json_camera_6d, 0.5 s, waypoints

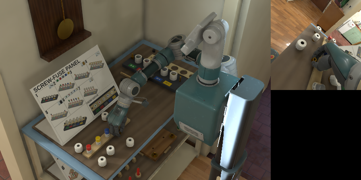R -75 196 1684, 1 74 67, -61 54 -58, 9, tips 15 33 124, 24 58 125, 6 58 125, -10 40 59, -21 39 54. Base. Camera 1309, 0 -74 -67
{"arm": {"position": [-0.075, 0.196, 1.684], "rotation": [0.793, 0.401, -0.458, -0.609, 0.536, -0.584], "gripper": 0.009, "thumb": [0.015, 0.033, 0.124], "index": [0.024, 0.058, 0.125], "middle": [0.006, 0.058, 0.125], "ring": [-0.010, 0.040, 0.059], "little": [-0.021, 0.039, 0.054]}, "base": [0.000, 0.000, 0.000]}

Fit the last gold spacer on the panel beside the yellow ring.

{"arm": {"position": [-0.055, 0.131, 1.652], "rotation": [0.793, 0.402, -0.458, -0.609, 0.536, -0.584], "gripper": 0.000, "thumb": [0.016, 0.047, 0.120], "index": [0.022, 0.050, 0.122], "middle": [0.006, 0.052, 0.122], "ring": [-0.010, 0.041, 0.057], "little": [-0.021, 0.041, 0.052]}, "base": [0.000, 0.000, 0.000]}
